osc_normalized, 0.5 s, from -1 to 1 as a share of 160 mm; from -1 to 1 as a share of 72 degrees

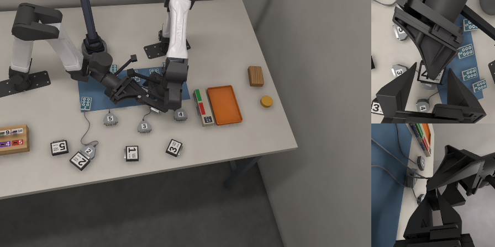R 289 105 880, 81 56 -20, 14 15 98, 16. L 287 95 889, -25 -29 -92, -79 62 1, 73. Camera 887 -165 1984, -35 30 -89, 39 91 15

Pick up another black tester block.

[-0.105, -0.097, -0.016, -0.012, 0.004, 0.002, 0.84, 0.058, 0.075, 0.085, 0.002, -0.007, -0.004, -0.96]
